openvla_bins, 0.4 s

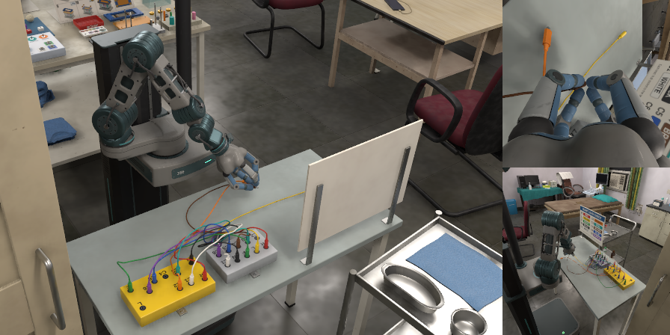R 5 47 1963, 60 64 47, 53 12 -84, 12, tips 0 -18 157, 14 0 155, 0 14 155, -18 0 157. Base. Camera 1289, 5 -80 -60

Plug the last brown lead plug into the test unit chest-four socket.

119 138 97 127 169 198 0 128 130 127 125 128 126 128 125 126 131 128 127 128 128 128
